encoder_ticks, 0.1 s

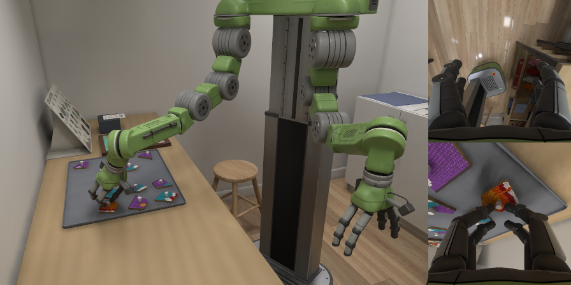R joints -7 24 41 24 3 -106 31, 639 -251 40, 9 -49 -86, 98 18 0, 16, tips 18 -16 147, 18 16 146, -18 16 147, -18 -16 147. L joints 47 -29 80 61 123 145 -125, 336 465 96, 0 0 -100, 93 -36 0, 126, tips 18 74 147, 18 -74 147, -18 -74 147, -18 74 147. Torso joints 710. Base. Camera 1050 674 601, -66 -66 -37, -71 71 -1
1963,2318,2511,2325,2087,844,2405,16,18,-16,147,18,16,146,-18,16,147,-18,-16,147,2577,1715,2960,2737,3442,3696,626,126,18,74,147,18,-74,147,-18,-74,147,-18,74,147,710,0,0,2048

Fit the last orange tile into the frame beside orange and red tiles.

1963,2315,2510,2326,2085,848,2404,7,18,-11,147,18,11,146,-18,12,147,-18,-12,147,2578,1714,2961,2737,3442,3696,626,126,18,74,147,18,-74,147,-18,-74,147,-18,74,147,710,0,0,2048
